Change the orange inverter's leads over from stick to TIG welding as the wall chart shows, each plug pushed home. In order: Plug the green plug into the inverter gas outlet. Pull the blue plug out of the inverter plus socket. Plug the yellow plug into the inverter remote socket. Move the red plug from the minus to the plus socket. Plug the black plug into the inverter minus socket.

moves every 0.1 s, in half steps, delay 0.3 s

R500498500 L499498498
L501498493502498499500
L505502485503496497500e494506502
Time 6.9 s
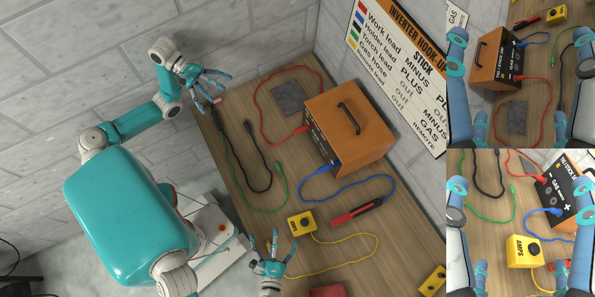C567 R496791279507528596599509489126t500427623i572500623m500572623r428500623e443793178 L455734388573548451445497417126t500573623i573500623m500427623r427500623e398778407

L512504471505490496500e487510510
L519508457508484492500e482510514
L527510445512478488500e481506517
L532510437513472486500e490502508
L495500504497500499500
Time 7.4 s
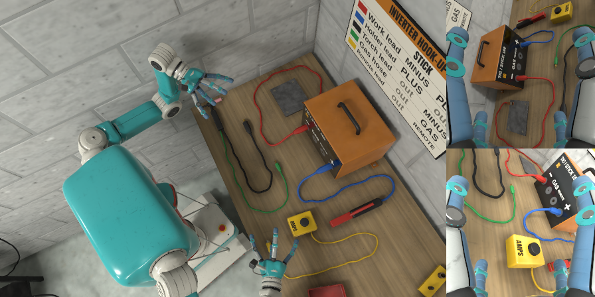C567 R496791279507528596599510489126t500427623i572500623m500572623r428500623e443793178 L458735382578547458451503413126t500573623i573500623m500427623r427500623e396779408

hold
hold
L500498504
hold
B500500499
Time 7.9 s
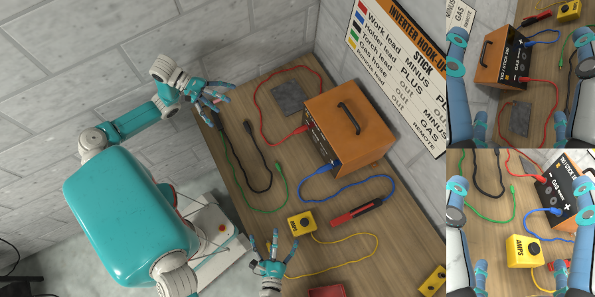C567 R496791279507528596599510489126t500427623i572500623m500572623r428500623e443793178 L460736379579546460453504412126t500573623i573500623m500427623r427500623e396780408

B500500490
B500500474
B500500457
R498498496 L500496496 B500499449
B500497451
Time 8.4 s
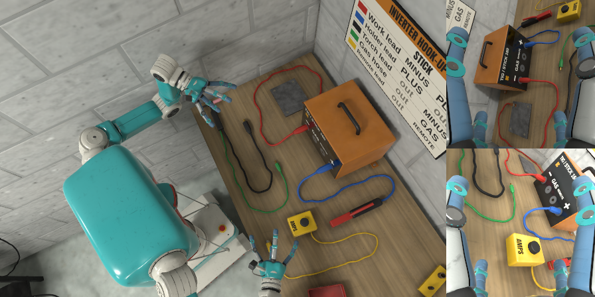C567 R495791276511528595599509486126t500427623i572500623m500572623r428500623e439793177 L462737377578546458451504413126t500573623i573500623m500427623r427500623e399780408

R499498498 L500498500 B500496462
R500498500 B500495480
hold
R499498503 L496498502
hold
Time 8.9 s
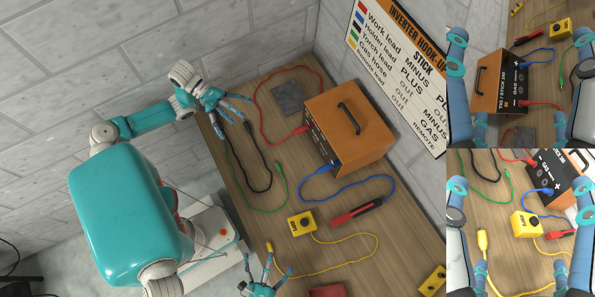C567 R490791260524528593596510472126t500427623i572500623m500572623r428500623e420793171 L472737365571546447439504421126t500573623i573500623m500427623r427500623e414780405

hold
hold
hold
hold
L502498490499498498500 B500500500
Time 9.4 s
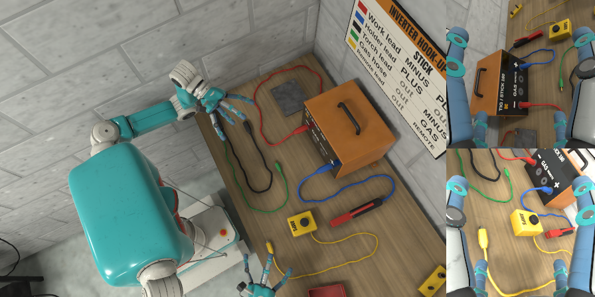C567 R490791261524528593596510472126t500427623i572500623m500572623r428500623e420793171 L472737365571546447439504421126t500573623i573500623m500427623r427500623e414780405

L509500479500494496500e497502503
L518502464501488491500e494504507
L523504451499482487500
L527506441499476481500
L528506438499472477500
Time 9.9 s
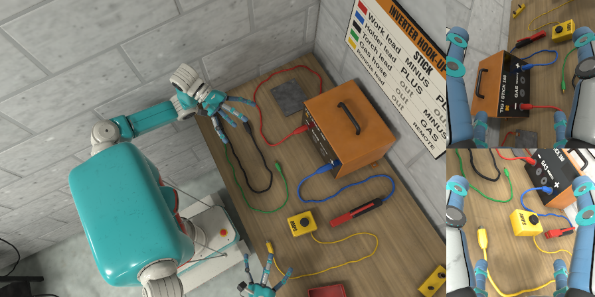C567 R490791261524528593596510472126t500427623i572500623m500572623r428500623e420793171 L474737361575543450443506418126t500573623i573500623m500427623r427500623e414781405

L524506444502470473500
L518506455501470471500
L512506467501474471500
L506506478503478475500
L503506486503484481500
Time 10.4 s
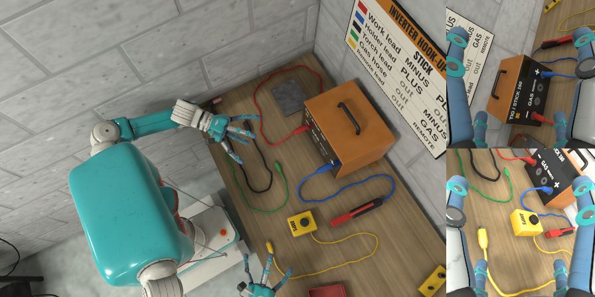C567 R490791260524528593596510472126t500427623i572500623m500572623r428500623e420793171 L482739347593524472468515407126t500573623i573500623m500427623r427500623e416787396

L501502491502492488500
L500500496500496496500
hold
hold
hold
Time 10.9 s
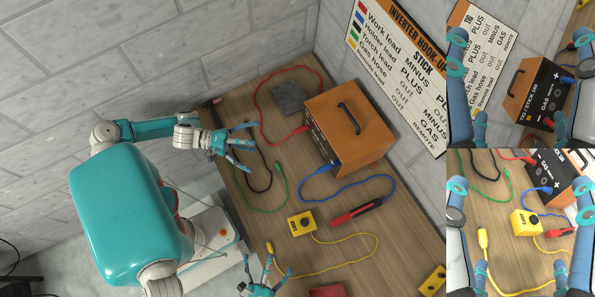C567 R490791260524528593596510472126t500427623i572500623m500572623r428500623e420793171 L483740343598510484482520404126t500573623i573500623m500427623r427500623e415792391

hold
hold
L498496501
hold
L497496499
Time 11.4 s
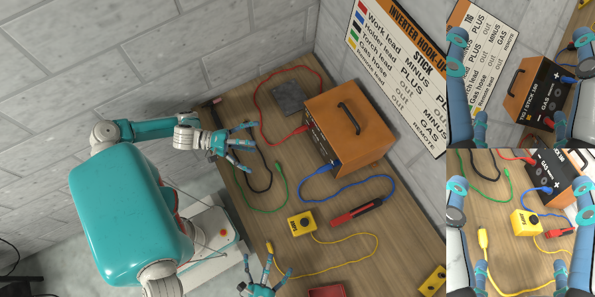C567 R490791260524528593596510472126t500427623i572500623m500572623r428500623e420793171 L483740343598510484483520404126t500573623i573500623m500427623r427500623e415793391

hold
hold
hold
R500492500 L500492500
R500484500e500494504 L500484500e497486503
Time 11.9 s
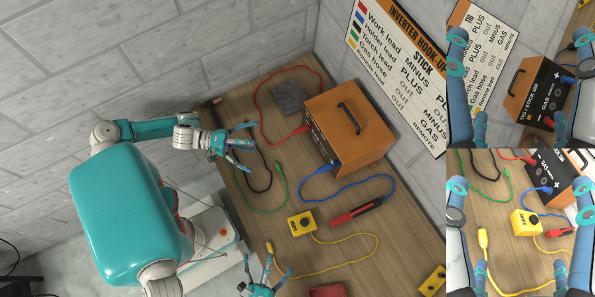C567 R490791260524528593596510472126t500427623i572500623m500572623r428500623e420793171 L482739343598510484483520404126t500573623i573500623m500427623r427500623e415792391

R497474499e498486505 L497474499e495476504
R497466499e498478505 L497466499e494468502
R497460499e500470504 L498460501502500499500e496462502
R500452500e501464502 L500450500e498456501
R500448500e503462501 L500446500e501452497
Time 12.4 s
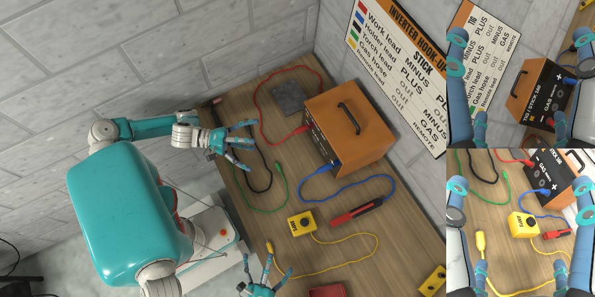C567 R490786260524528593596510472126t500427623i572500623m500572623r428500623e420790171 L482734343598510484482520404126t500573623i573500623m500427623r427500623e415787392

R500448500e503462501 L499448498e499454498
R500452500e501462502 L497454499e498456501
R498456501e498462501 L498456501e496458502
R497456499e498462501 L498456501e496460502
R499456498e500462500 L500456500e498460501
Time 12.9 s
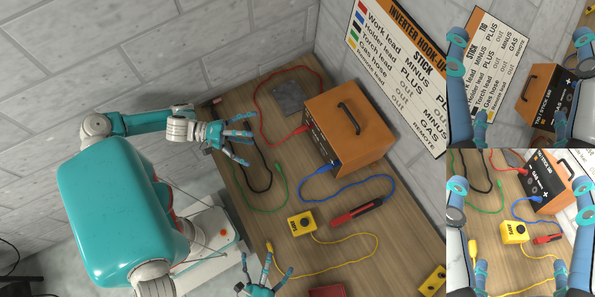C567 R490772260524528593596509472126t500427623i572500623m500572623r428500623e421779172 L482721343598510484483521404126t500573623i573500623m500427623r427500623e415774392

R500458500e501464502 L499458498e498462501
R500460500e499464503 L499460498e496462500
R498454501e499460503 L498454501e498458501
R497456499e498460501 L498454501e498458501
R499456498e500462500 L499456498e498460501
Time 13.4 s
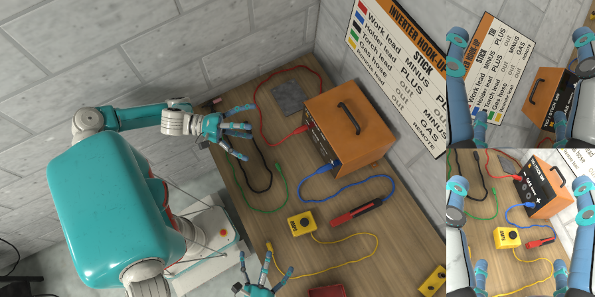C567 R490761260524528593596510472126t500427623i572500623m500572623r428500623e421768172 L482710343598510484483521404126t500573623i573500623m500427623r427500623e415762392

R500460500e499464503 L499460498e498462501
R500458500e499462503 L499458498e498462501
R498454501e500460500 L498454501e500458500
R497458499e499462503 L498456501e498460501
R499458498e499462503 L499458498e498460501
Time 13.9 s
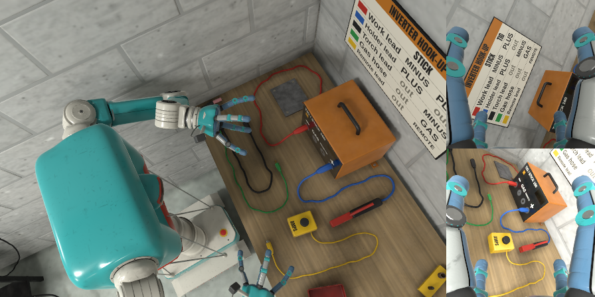C567 R490750261524528593596510472126t500427623i572500623m500572623r428500623e421758172 L482698343598510484483521404126t500573623i573500623m500427623r427500623e414751392

R500456500e501462502 L499458498e498460501
R500454500e501462502 L500456500e500460500
R498456501e499462503 L498456501e499460498
R498456501e499462503 L497456499e499460498
R497460499e497464503 L497460499e498462501
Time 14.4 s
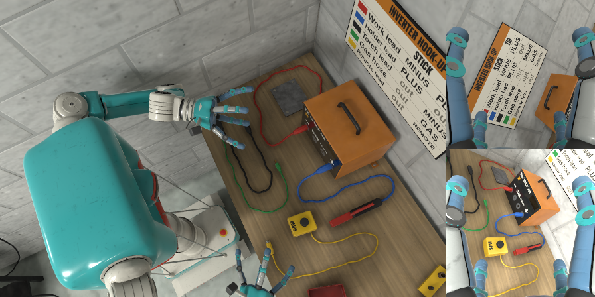C567 R490738260524528593596510472126t500427623i572500623m500572623r428500623e421747173 L483687343598510484483521404126t500573623i573500623m500427623r427500623e414739392

R499468498e495468504 L499468498e494468502
R500478500e495476504 L500476500e494476502
R500486500e497488503 L498486501e496488502
L498494501
hold
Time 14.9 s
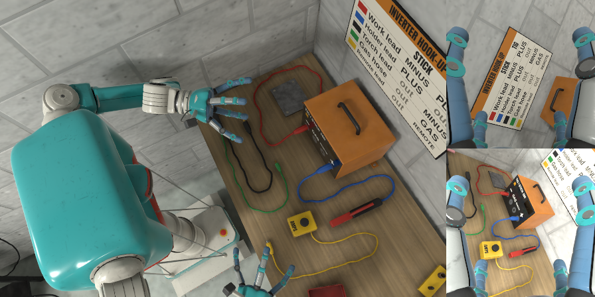C567 R490729261524528593596509472126t500427623i572500623m500572623r428500623e420738174 L482678343598510484482521404126t500573623i573500623m500427623r427500623e413730392

hold
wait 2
L494504502495504498500
L490514506490506496500
L483528511483510490500
L475542513475516487500
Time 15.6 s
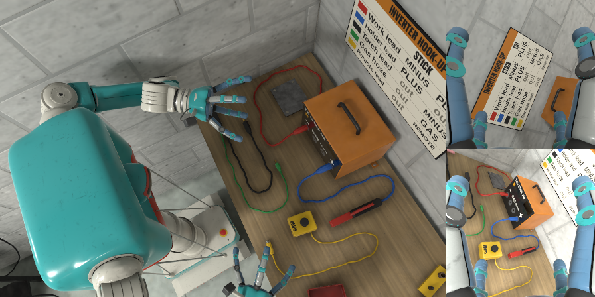C567 R490729260524528593596509472126t500427623i572500623m500572623r428500623e420737174 L482677343598509484482520404126t500573623i573500623m500427623r427500623e412731392

L468556511467518483500
L464564507462516481500e390596486
L463568500458512483500
L466564497459508485500
L470552495461502486500
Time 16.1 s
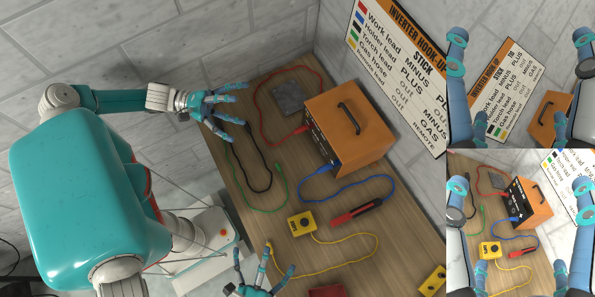C567 R490729261524528593596509472126t500427623i572500623m500572623r428500623e420737174 L476689346596493471471500404126t500573623i573500623m500427623r427500623e391752392

L475540497467498488500
L482526499476498490500
L488514503485498495500
L494506502493498499500
hold
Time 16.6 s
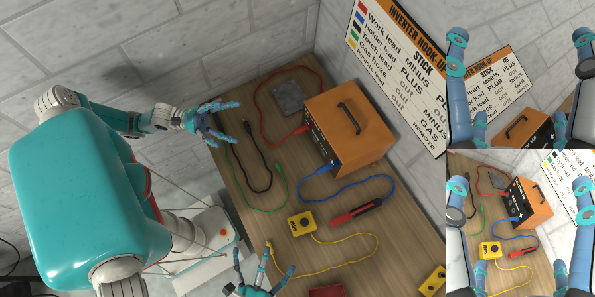C567 R490729260524528593596509472126t500427623i572500623m500572623r428500623e420737174 L468703346592471474466472410126t500573623i573500623m500427623r427500623e367768376

L500498500500500500500
hold
hold
B501500507
B503500518
